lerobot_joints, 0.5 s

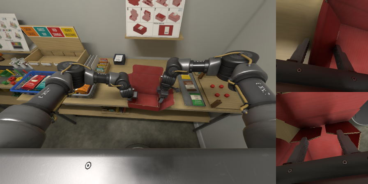R joints 85 25 -106 97 -70 -7 77, 508 -172 936, 2 4 -100, -100 9 -2, 67. L joints 77 11 -108 93 -59 -36 -19, 541 46 889, 39 -11 -91, -12 -99 6, 57. Torso joints 847. Base. Head 0 54. Camera 121 -1 1534, 59 0 -81, 0 -100 0
{"right_j1.pos": 85.1, "right_j2.pos": 24.6, "right_j3.pos": -106.3, "right_j4.pos": 97.5, "right_j5.pos": -69.7, "right_j6.pos": -7.1, "right_j7.pos": 77.5, "right_grip.pos": 61, "left_j1.pos": 76.8, "left_j2.pos": 10.5, "left_j3.pos": -108.2, "left_j4.pos": 92.9, "left_j5.pos": -58.7, "left_j6.pos": -35.5, "left_j7.pos": -19.4, "left_grip.pos": 52, "t1.pos": 847.3, "forward.pos": 0.0, "left.pos": 0.0, "turn_left.pos": 0.0, "pan.pos": 0.0, "tilt.pos": 54.0}

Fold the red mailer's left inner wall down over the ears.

{"right_j1.pos": 84.5, "right_j2.pos": 24.5, "right_j3.pos": -106.7, "right_j4.pos": 96.7, "right_j5.pos": -69.2, "right_j6.pos": -7.4, "right_j7.pos": 76.7, "right_grip.pos": 62, "left_j1.pos": 76.7, "left_j2.pos": 9.8, "left_j3.pos": -110.2, "left_j4.pos": 92.0, "left_j5.pos": -59.1, "left_j6.pos": -40.8, "left_j7.pos": -18.2, "left_grip.pos": 0, "t1.pos": 846.8, "forward.pos": 0.0, "left.pos": 0.0, "turn_left.pos": 0.0, "pan.pos": -0.1, "tilt.pos": 54.0}
